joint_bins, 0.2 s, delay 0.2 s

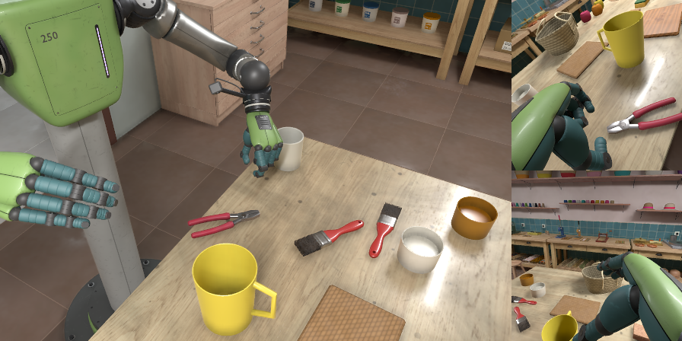R joints 45 41 0 102 77 -73 23, 594 -267 387, 25 70 -67, 90 8 43, 96, tips 15 -12 123, 21 106 124, 4 106 125, -13 107 122, -28 104 102. L joints 31 44 -31 116 56 -69 24, 513 148 114, -3 -27 -96, -91 41 -9, 25, tips 16 -19 106, 17 -75 108, 6 -44 74, -10 -40 66, -21 -39 60. Camera 1036 -440 768, -50 58 -64, 76 65 0

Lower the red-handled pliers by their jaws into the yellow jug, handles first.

128 128 128 128 128 128 128 255 128 128 128 128 128 128 128 128 128 128 128 128 128 128 128 135 118 118 111 128 127 115 66 128 128 128 128 128 128 128 128 128 128 128 128 128 128 128
